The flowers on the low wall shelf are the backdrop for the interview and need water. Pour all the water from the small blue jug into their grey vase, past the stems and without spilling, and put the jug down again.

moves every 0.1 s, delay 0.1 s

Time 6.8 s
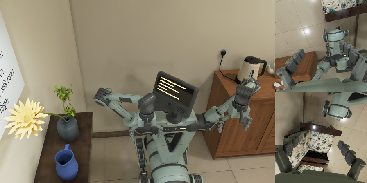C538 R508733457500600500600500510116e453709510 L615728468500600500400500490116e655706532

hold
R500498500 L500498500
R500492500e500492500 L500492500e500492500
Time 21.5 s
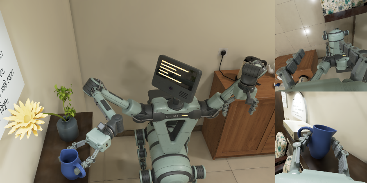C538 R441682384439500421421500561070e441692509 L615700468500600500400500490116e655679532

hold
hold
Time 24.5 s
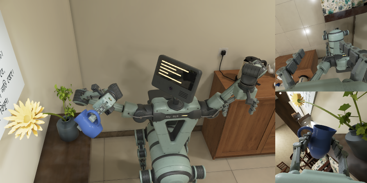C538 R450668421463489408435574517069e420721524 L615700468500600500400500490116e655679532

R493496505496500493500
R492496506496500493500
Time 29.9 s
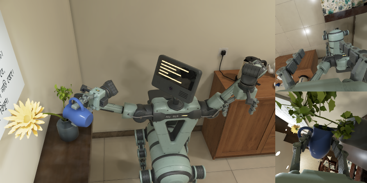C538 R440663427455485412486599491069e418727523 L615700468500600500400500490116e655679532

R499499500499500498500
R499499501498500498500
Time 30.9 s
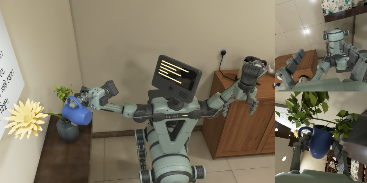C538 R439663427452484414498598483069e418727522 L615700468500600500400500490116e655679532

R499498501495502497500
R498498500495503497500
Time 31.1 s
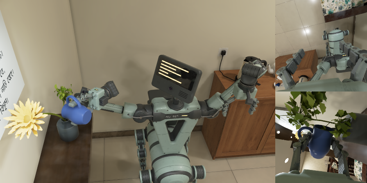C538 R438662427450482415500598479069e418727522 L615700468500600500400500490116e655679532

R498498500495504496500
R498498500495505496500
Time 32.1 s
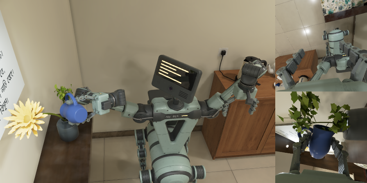C538 R437661427430475433504592461069e423715518 L615700468500600500400500490116e655679532

hold
hold
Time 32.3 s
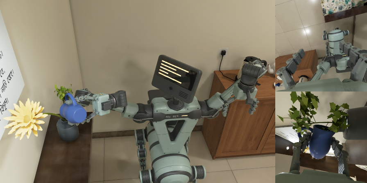C538 R436661427428475436504591460069e423715515 L615700468500600500400500490116e655679532

R500500500500501500500
R500500500
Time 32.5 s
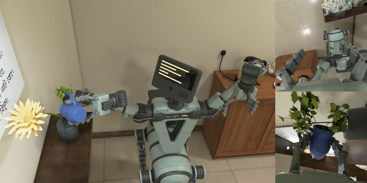C538 R436660427428475436504591459069e423715515 L615700468500600500400500490116e655679532

hold
hold
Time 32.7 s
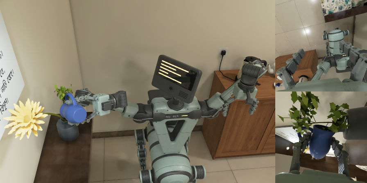C538 R436661427427475436504591459069e423715515 L615700468500600500400500490116e655679532

hold
hold
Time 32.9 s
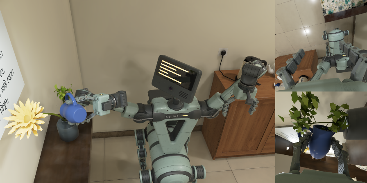C538 R436660427427475436504591459069e423715515 L615700468500600500400500490116e655679532

hold
hold
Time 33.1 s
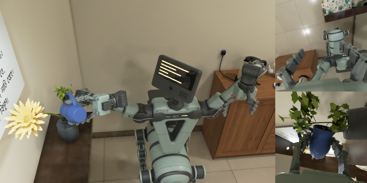C538 R436660427427475436504591459069e423715515 L615700468500600500400500490116e655679532

hold
hold
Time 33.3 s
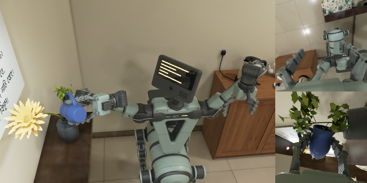C538 R436660427427475436504591459069e423715515 L615700468500600500400500490116e655679532

hold
hold
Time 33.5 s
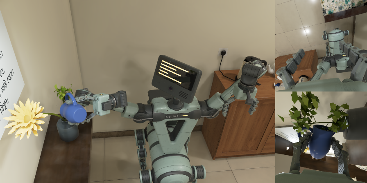C538 R436660427427475436504591459069e423715515 L615700468500600500400500490116e655679532

hold
hold
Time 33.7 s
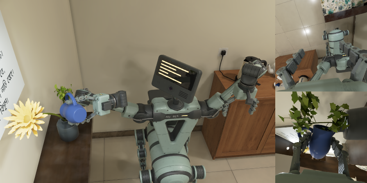C538 R436660427427475436504591459069e423715515 L615700468500600500400500490116e655679532

hold
hold
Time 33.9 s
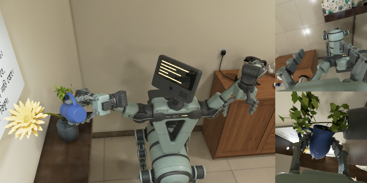C538 R436660427427475436504591459069e423715515 L615700468500600500400500490116e655679532

R501499500502498502500
R502500499504497504500
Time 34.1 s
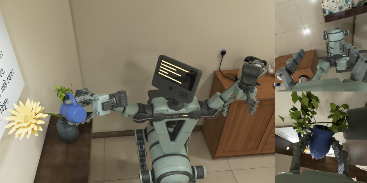C538 R436660427427475436504591459069e423715515 L615700468500600500400500490116e655679532

R503500499507496507500
R504500498510496509500
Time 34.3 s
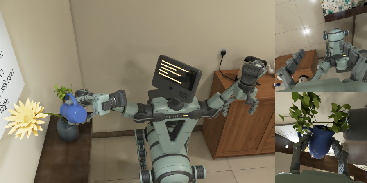C538 R437661427430475434502593462069e423716516 L615700468500600500400500490116e655679532

R505501497512496510500
R507502496512497511500
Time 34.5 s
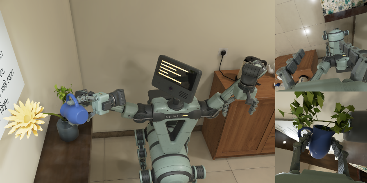C538 R437661426434475429497595470069e422718517 L615700468500600500400500490116e655679532

R508503496512498512500
R508504495512498513500
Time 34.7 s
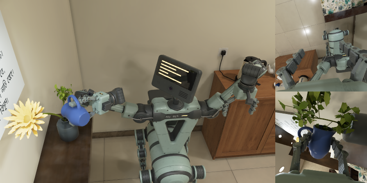C538 R439661425437477426489597479069e421719518 L615700468500600500400500490116e655679532

R510503492511499513500
R512504490511500513500
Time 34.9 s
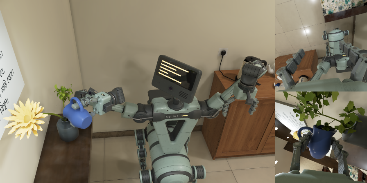C538 R441662424441478422479597488069e421720518 L615700468500600500400500490116e655679532

R514504488511500514500
R514505488511500514500
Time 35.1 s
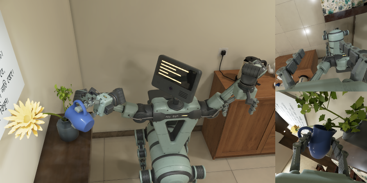C538 R443663422443479421470595496069e422718519 L615700468500600500400500490116e655679532

R513506487512501513500
R513506486512502513500e508485496
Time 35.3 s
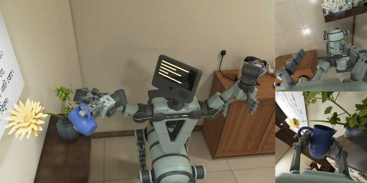C538 R446664419445480419459591505069e423715519 L615700468500600500400500490116e655679532

R508504485512503512500
R501504484512505511500
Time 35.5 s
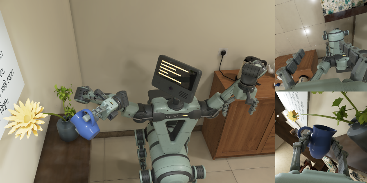C538 R449666416446482418450586514069e425712518 L615700468500600500400500490116e655679532

R496504484513506510500
R494503484513506510500
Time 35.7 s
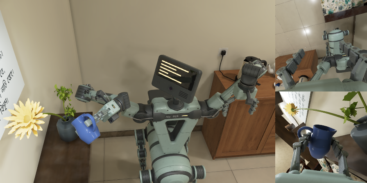C538 R450667412444485419444579524069e427708517 L615700468500600500400500490116e655679532

R494503483513506510500
R494503483512506510500
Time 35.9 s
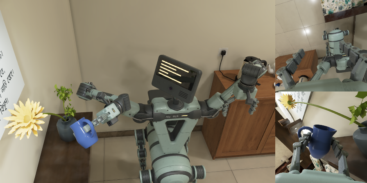C538 R448668408441489420440572535069e430704516 L615700468500600500400500490116e655679532

R495504483512506510500
R495503484513507510500
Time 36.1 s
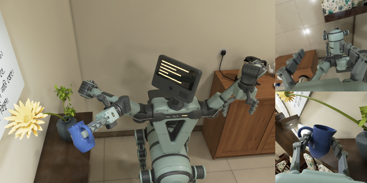C538 R447669404438492422436563545069e433700514 L615700468500600500400500490116e655679532

R494503484513507510500
R494503483513506510500
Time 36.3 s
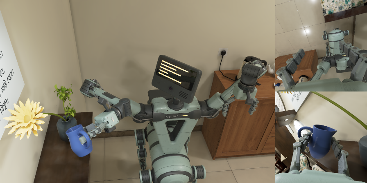C538 R446670401434495425435553554069e437696512 L615700468500600500400500490116e655679532

R494503483513506510500
R495503484512506510500
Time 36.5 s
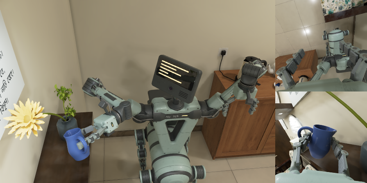C538 R444670397431498428434542562069e441692510 L615700468500600500400500490116e655679532

R495503484512506510500e513494482
R494503484513506510500e509500477
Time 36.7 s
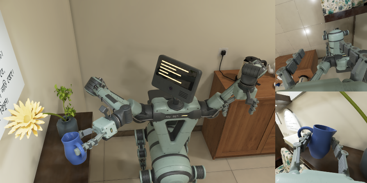C538 R443671393427499431434530569069e445689507 L615700468500600500400500490116e655679532

R494505483513506510500e508502476
R495508484512506510500e507503478
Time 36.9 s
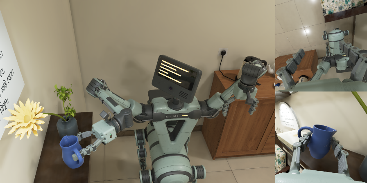C538 R441672389424500435436517575069e447689502 L615700468500600500400500490116e655679532

R497514490508504507500e503504485
R498520495504502504500
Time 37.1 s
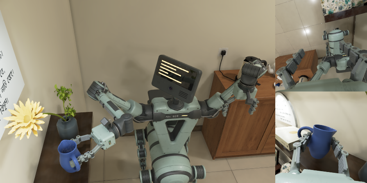C538 R440674386421501439439505579069e449690497 L615700468500600500400500490116e655679532

R498518499
R499512500
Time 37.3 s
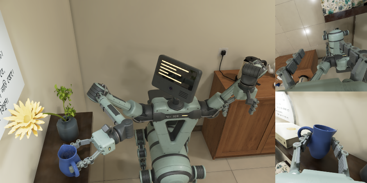C538 R440678384420500440440500580069e449691495 L615700468500600500400500490116e655679532

R501505500
hold
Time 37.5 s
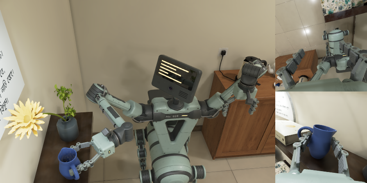C538 R439681384420500440440500580069e448691495 L615700468500600500400500490116e655679532

hold
hold
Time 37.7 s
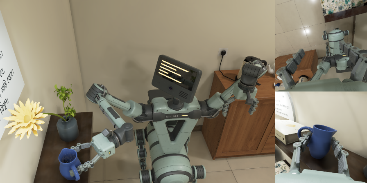C538 R440682384420500440440500580069e448691495 L615700468500600500400500490116e655679532

R500500500500500500519
hold
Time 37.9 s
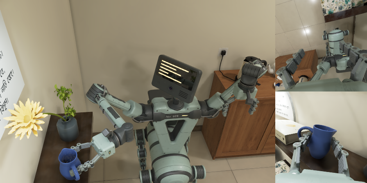C538 R440682384420500440440500580069e448691495 L615700468500600500400500490116e655679532

hold
hold
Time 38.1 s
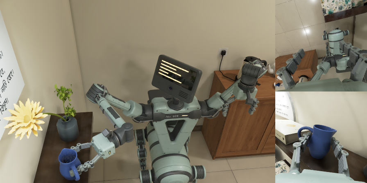C538 R440682384420500440440500580069e448691495 L615700468500600500400500490116e655679532

hold
hold
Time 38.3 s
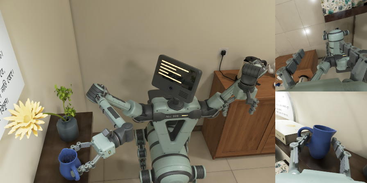C538 R440681384420500440440500580084e448691495 L615700468500600500400500490116e655679532

R500500501
R504500504
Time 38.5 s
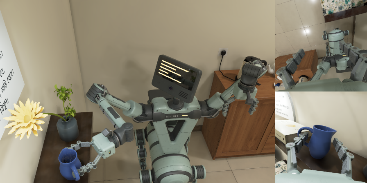C538 R440681384420500440440500580088e448691495 L615700468500600500400500490116e655679532

R510500507
R517500511
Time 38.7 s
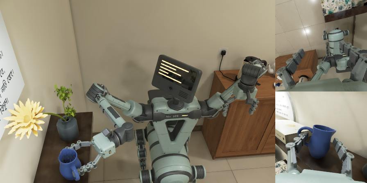C538 R440682385420500440440500580088e448691495 L615700468500600500400500490116e655679532

R522500516
R525499520
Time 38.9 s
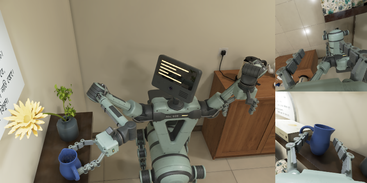C538 R444682387420500440440500580088e449690496 L615700468500600500400500490116e655679532

R527500521
R526500519
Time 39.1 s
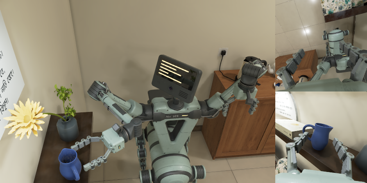C538 R450682392420500440440500580088e450688498 L615700468500600500400500490116e655679532

R523500516
R516500512
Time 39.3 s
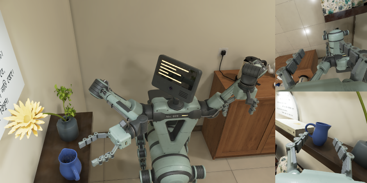C538 R456682396420500440440500580088e451687499 L615700468500600500400500490116e655679532

R510500508e502499500
hold
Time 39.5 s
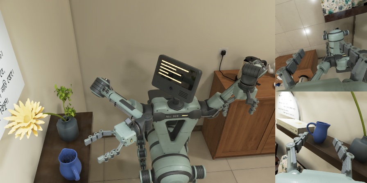C538 R460682399420500440440500580088e453685500 L615700468500600500400500490116e655679532

R501500500
hold
